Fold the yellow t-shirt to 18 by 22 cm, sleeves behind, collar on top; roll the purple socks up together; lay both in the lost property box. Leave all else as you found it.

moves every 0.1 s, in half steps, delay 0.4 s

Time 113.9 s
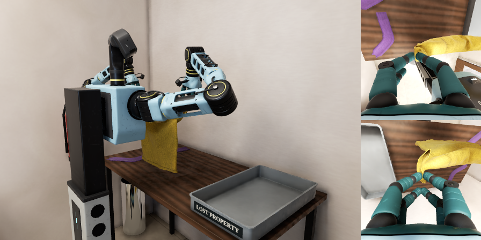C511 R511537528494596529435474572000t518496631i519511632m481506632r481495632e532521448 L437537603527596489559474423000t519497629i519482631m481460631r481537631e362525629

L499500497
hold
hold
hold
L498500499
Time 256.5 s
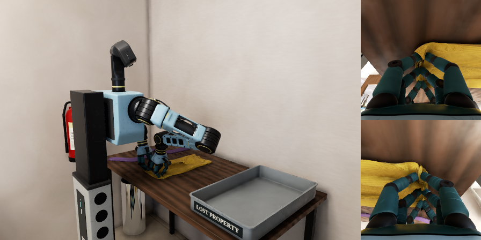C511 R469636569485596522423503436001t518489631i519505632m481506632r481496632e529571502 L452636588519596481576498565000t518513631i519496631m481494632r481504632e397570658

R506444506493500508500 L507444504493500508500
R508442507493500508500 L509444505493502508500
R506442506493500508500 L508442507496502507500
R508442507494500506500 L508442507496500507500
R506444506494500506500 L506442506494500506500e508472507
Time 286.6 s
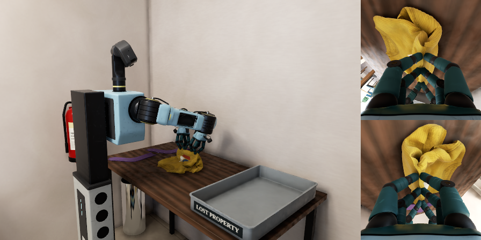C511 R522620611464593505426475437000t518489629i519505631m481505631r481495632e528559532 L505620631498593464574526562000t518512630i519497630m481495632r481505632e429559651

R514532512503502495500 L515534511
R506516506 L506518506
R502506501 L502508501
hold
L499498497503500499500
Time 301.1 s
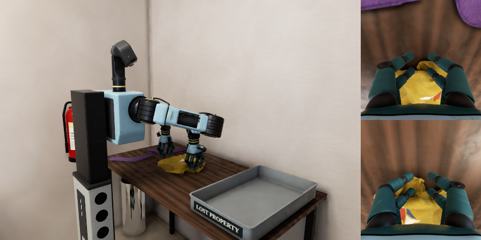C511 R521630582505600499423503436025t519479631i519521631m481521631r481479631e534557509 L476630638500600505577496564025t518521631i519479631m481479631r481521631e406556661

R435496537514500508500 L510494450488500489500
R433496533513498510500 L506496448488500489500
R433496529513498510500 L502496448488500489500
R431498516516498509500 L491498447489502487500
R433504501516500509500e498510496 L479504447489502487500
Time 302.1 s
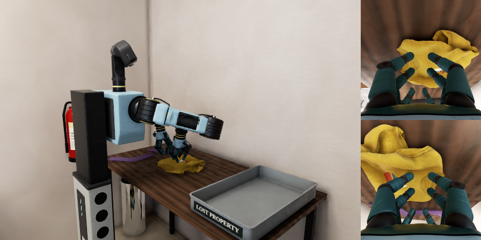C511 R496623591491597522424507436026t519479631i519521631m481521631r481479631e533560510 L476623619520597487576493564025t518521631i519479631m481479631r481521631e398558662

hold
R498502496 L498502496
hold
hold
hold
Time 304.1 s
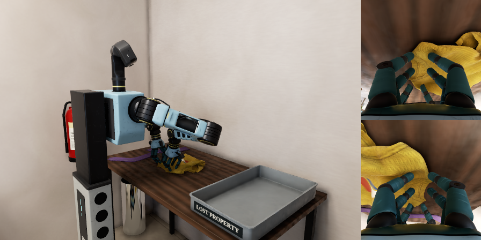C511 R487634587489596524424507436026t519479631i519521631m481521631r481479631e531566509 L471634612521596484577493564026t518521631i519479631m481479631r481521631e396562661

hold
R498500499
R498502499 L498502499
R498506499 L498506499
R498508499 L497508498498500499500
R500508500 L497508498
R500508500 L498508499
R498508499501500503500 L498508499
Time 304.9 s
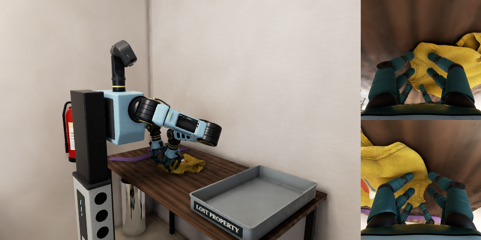C511 R486635587489596524424507436026t519479631i519521631m481521631r481479631e531566509 L471635612521596485577493564026t518521631i519479631m481479631r481521631e397563661

R498508499 L499508497
R498498499500500500500 L498498499
R500498500 L500498500i500499500
hold
Lt501500500
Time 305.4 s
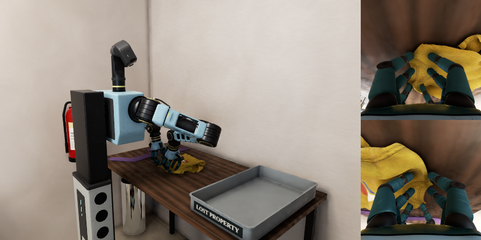C511 R486637587489596524424507436025t519479631i519521631m481521631r481479631e531567509 L471637612522596484577493564025t518521631i519479631m481479631r481521631e396563661

hold
hold
Rt500505500i500495500m500496500r500505500 Lt500495500i500505500m500504500r500496500
Rm500495500
Rt500505500i500494500r500505500 L501502498t500494500i500505500m500504500r500495500
Rt500505500i500494500m500495500r500505500 L501504498t500494500i500505500m500504500r500495500
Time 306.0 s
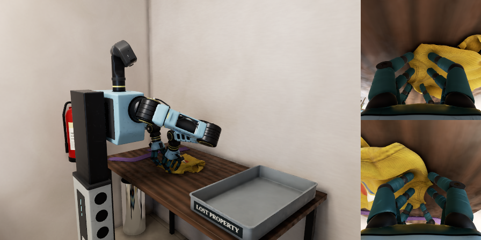C511 R486637587489596524424507436025t519479631i519521631m481521631r481479631e531567509 L471637612522596484577493564026t519521631i519479631m481479631r481521631e396563661

Rt500505500i500495500m500495500r500505500 Lt500494500i500505500m500504500r500495500
R500502500t500505500i500494500m500495500r500505500 L499504497t500494500i500505500m500504500r500495500
R500504500t500505500i500494500m500495500r500505500 Lt500494500i500505500m500504500r500495500
R500504500t500505500i500494500m500495500r500505500 Lt500494499i500505500m500504500r500495500
R500506500t500505500i500494500m500495500r500505500 L498504499500500500500t500494499i500505500m500504500r500495500
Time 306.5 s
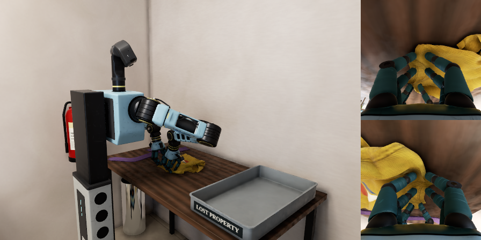C511 R486637587489596524424507436012t518485631i519514631m481516631r481485631e531567509 L471637612522596484577493564013t519514631i519485631m481484631r481516631e397564661

R500504500t500505500i500494500m500495500r500505500 Lt500499500i500505500m500504500r500495500
Rt500506500i500494500m500495500r500505500 Li500506500m500504500r500495500
Rt500502499i500496499m500495500r500505500 Lm500504500r500495500
Ri500498499m500495500r500506500 L500504500i500507499m500499500r500495500
Rm500494499r500507499 L500504500i500508499r500495500
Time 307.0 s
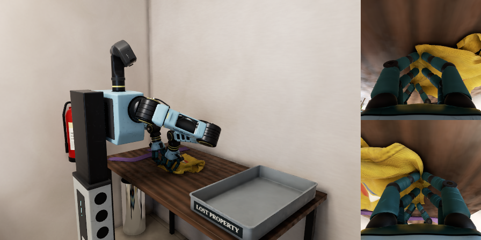C511 R486637587488596524424507436001t518492632i519509632m481509631r481492631e531567510 L471637612522596484577493564002t519508631i519490631m481489631r481509631e397564660

R500504500t500507498i500492497m500494497r500506497 Lr500495500
Rt500512495i500483493m500485492r500515492 Lt500496498i500506497m500504498r500496498
Rt500518492i500475487m500477486r500523486 L500502500t500489495i500515492m500515494r500488493
Rt500519490i500473484m500475484r500525484 Lt500483492i500523486m500523489r500480487
L500502500t500482491i500527484m500525487r500477485
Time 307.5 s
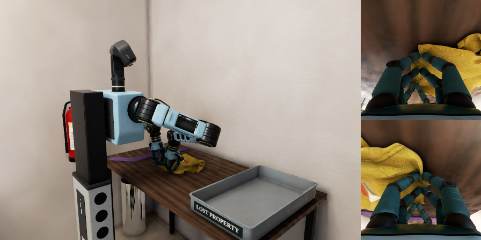C511 R486637587489596524424507436001t519492632i519508632m481507633r481494633e531567510 L471637612522596484577493564001t519510632i519492633m481489631r481504632e397564660

R502504501m500476485 L500504500
hold
L502502501
R502502501
R503504502
L502504501
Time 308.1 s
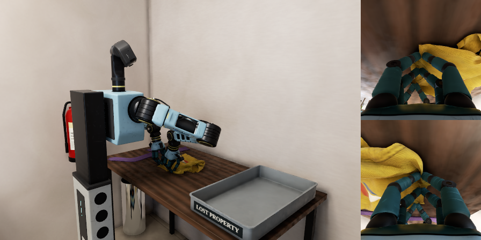C511 R486637587489596524424507436000t519492632i519508632m481505631r481495632e531567510 L471637612522596484577493564000t518509632i519493632m481492631r481502631e397564660

hold
R502504501 L502504501
R503504502i500473485
L502502501t500482491
L502502501
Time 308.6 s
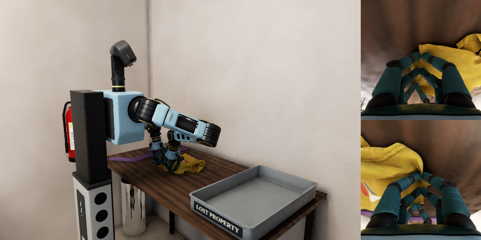C511 R486637587488596524424507436000t519492632i519508632m481505631r481495632e531567510 L471637612522596484577493564000t518509632i519493632m481492631r481502631e397564660

L502504501
hold
hold
hold
hold
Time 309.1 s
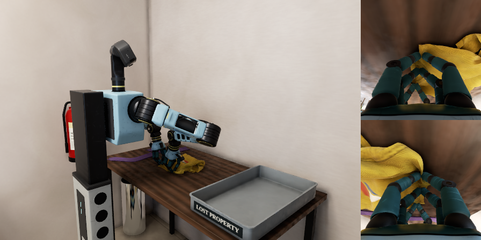C511 R487637587488596524424507436000t519492632i519508632m481505631r481495632e531567510 L471637613522596484577493564000t518509632i519493632m481492631r481502631e397564660

hold
R502490501 L500490500
R502474501501500503500 L500474500
R503452502t500516492i500476488m500479488r500521488 L502452501497500501500
R503434499498500503500t500512494i500483492m500486492r500514492 L501434498498500503500t500486494i500520490m500517492r500484491
R503424499t500510496i500485494m500488494r500512494 L499424497498500503500t500488494i500517491m500515493r500486492
R503422499498500503500t500512495i500483492m500486493r500514492 L499422497498500503500t500486494i500520490m500517492r500484491
R504422500498500503500t500514493i500481490m500483491r500517490 L500422500498500503500t500485493i500522488m500520490r500482489
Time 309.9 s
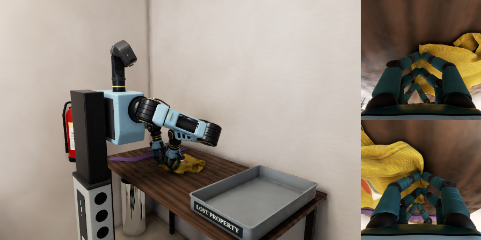C511 R487635588488596524423506436000t519492632i519508632m481505631r481495632e531567510 L472635613522596484577493564000t518509632i519493632m481492631r481502631e397563661

R504422500t500515492i500478488m500481489r500519489 L501422498498500503500t500483492i500524486m500522488r500479487
R504422500t500517492i500476487m500479488r500521488 L502422497t500482491i500526485m500524487r500477486
R504422500497498501500t500518490i500474485m500477486r500523486 L502422497
R505424498t500519490i500473484m500476485r500524485 L502424497499500502500e511466504
R505424498498500503500 L502422497i500526484e511464504
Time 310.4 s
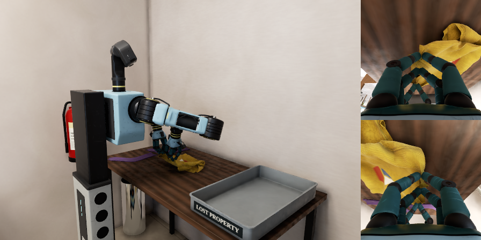C511 R488618588486596523423504436000t519492632i519508632m481506631r481495631e533560509 L472618613520596483576496564000t518509632i519493632m481492631r481502631e396557662

R508422498 L503422495497500501500r500477485
R508422498499500502500 L504422493
R506422497 L504422493498500503500
R505422496497500501500 L504422493
R505422496e503462506 L504422493
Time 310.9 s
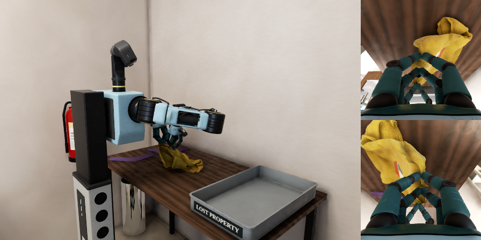C511 R490601588485596522423502436000t519492632i519508632m481505631r481495631e535553509 L473601613519597482576497564000t518509632i519493632m481492631r481502631e398550664

R506424494499500502500e502460504 L504424493e515470497
R504424493 L504422493497502501500
R505422491499500502500 L503422490
R501424489 L499424486t500486494i500520490m500517492r500484491
R499424486 L496424482t500488495i500517491m500514493r500486492
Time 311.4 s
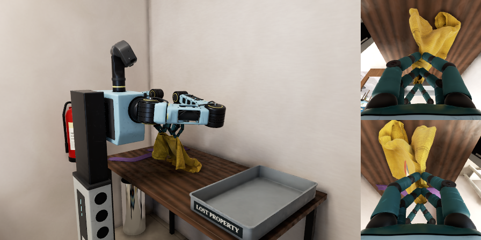C511 R492584588484597521423501436000t519492632i519508632m481505631r481495631e536546510 L474584612518597481576499565000t518509631i519493632m481492631r481502631e401544664

R493426480 L491426479t500489496i500515493m500512495r500488494
R490426476 L489426475t500488495i500518491m500515493r500486492
R488428473 L485428471t500486494i500520490m500517492r500483491
R486430472 L482430467t500485493i500522488m500519490r500481489
R484432468 L480432466t500483492i500524486m500522488r500479487
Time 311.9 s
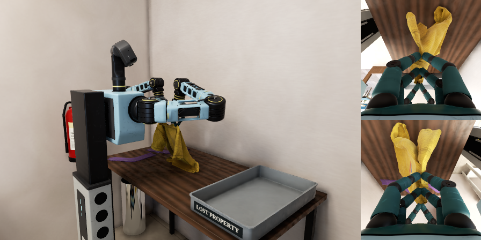C511 R492567586483596520423500436000t519492632i519508632m481505631r481495631e536538510 L474567609517596480577500564000t518509632i519493632m481492631r481503631e405537663

R481432469e494464494 L479432465t500482490i500527484m500524486r500477485
R481434469 L477434464e515458486
R479434468 L475434463t500482491
R478434467 L474434465500500500500m500523487
R474436465500500500500 L472434464501500498500t500484492i500524486m500521488r500479487
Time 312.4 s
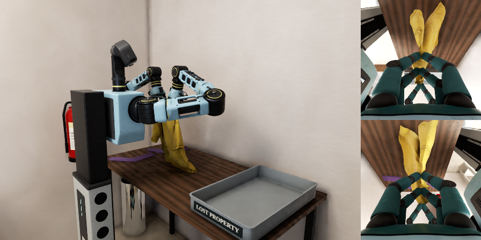C511 R490552580483596521423500436000t519492632i519508632m481505631r481495631e535531509 L471552603517596480577499564000t518509632i519493632m481492631r481502631e409529661

R472438464501498498500 L471436463t500482491i500527484m500523487r500477485
R467440461 L467440461501500498500t500484492i500524486m500521488r500479487
R464442459502500497500 L465442460501500498500t500482491i500527484m500523487r500477485
R463446460 L463446460502500497500
R469456466501500498500 L468456468
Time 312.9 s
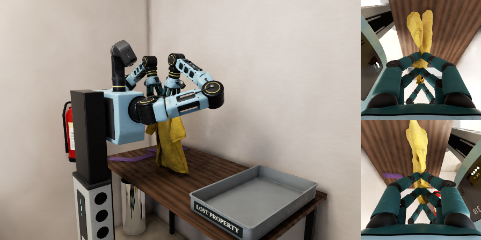C511 R486537573483596521423501436000t519492632i519508632m481505631r481495631e534523508 L466537595518597481577499564000t518509631i519493632m481492631r481502631e412520658

R475468475 L474468476
L486482488500500500500
R493492496500500500500t500514494i500480490m500483491r500518491 Lt500487494i500520490m500517492r500484491
Rt500510495i500486493m500488494r500512494 Lt500491496i500514493m500511495r500489494
L498500499
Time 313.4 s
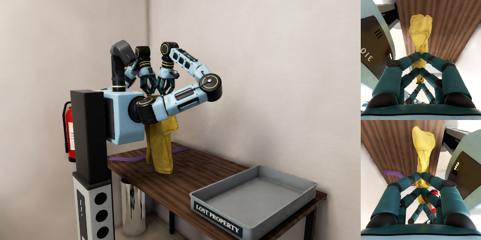C511 R479526564486596522423503436000t519492632i519508632m481505631r481495631e531516508 L459525587520596482576496564000t518509631i519493632m481492631r481502631e414511654

hold
Rt500510496
Lr500489494
hold
hold
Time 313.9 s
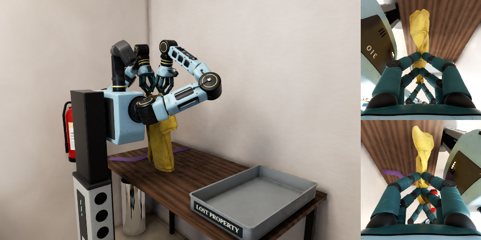C511 R478524564486596522423503436000t519492632i519508632m481506631r481495632e531515508 L458524586520596482576496564000t518509631i519493632m481492631r481503631e414509653

hold
hold
hold
hold
hold
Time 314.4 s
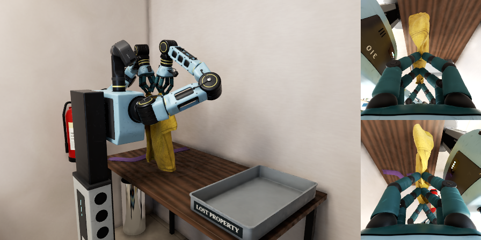C511 R478524563486596522423503436000t519493632i519509632m481506631r481495632e531515508 L458524586520596482577496564000t518509631i519493632m481492631r481503631e414509653

hold
hold
R489504491499500502500e498496492 L489504491499500502500
R478512483496500502500 L479512484498500503500
R466526474495500504500 L469526473497500505500
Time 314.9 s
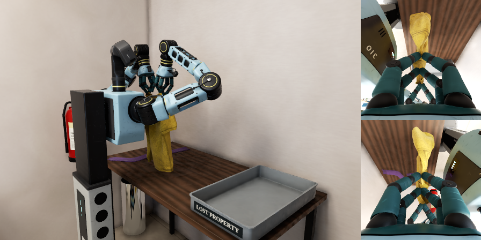C511 R478524563486596522423503436000t519493632i519509632m481506631r481495632e531515508 L458524586520596482577496564000t518509631i519493632m481492631r481503631e414509653

R460540473494500506500 L465538469493500508500
R473554482493500508500t500511495i500484493m500487494r500513493 L477554480493500508500t500490496i500516493m500512495r500487494
R495562497494500506500t500512494i500481491m500484492r500516491 L495562497t500488495i500518491m500515493r500485492
R515564513t500514493i500479489m500482490r500518490 L515564513498502503500t500487494i500520489m500517491r500483490
R528562523t500515493i500477488m500480489r500520489 L529562526t500485493i500522488m500519490r500481489
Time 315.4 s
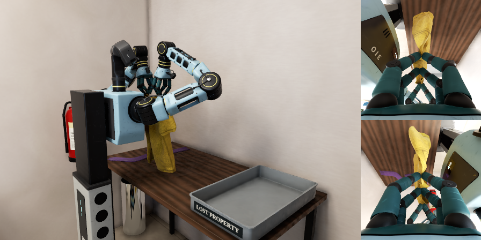C511 R474527561484597521423501436000t519493632i519509632m481506631r481495632e531514506 L455527583518597481576499564000t518509631i519493632m481492631r481503631e414509653

R536558530t500517491i500475486m500478487r500522487e510536487 L536558530t500484492i500525486m500521488r500479487
R538554531501500498500t500518490i500473484m500476485r500524485 L539554533501500498500t500482491i500527484m500523487r500477485
R540550534502500497500 L540550534
R542546535503500495500 L542546535504498498500
R546544537m500476486 L546546537504498498500
